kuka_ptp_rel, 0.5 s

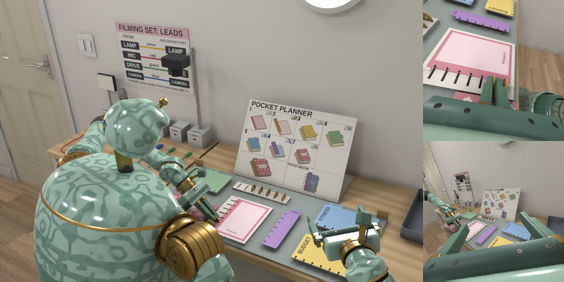R joints 5 43 54 120 -88 92 -71, 412 -394 1084, 67 74 -7, 74 -66 12, 110. L joints 101 50 -115 125 -113 25 -7, 435 59 837, 15 -72 -67, -98 -21 0, 7. Torso joints 227. Base. Camera -329 -786 1739, 60 64 -48, 71 -71 -7

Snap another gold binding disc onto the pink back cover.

R: PTP_REL {A1 -0.07, A2 -0.06, A3 0.03, A4 -0.01, A5 0.00, A6 0.04, A7 -0.10}
L: PTP_REL {A1 3.63, A2 0.53, A3 0.06, A4 1.64, A5 2.75, A6 1.51, A7 -0.18}
L: GRIP(16.4)
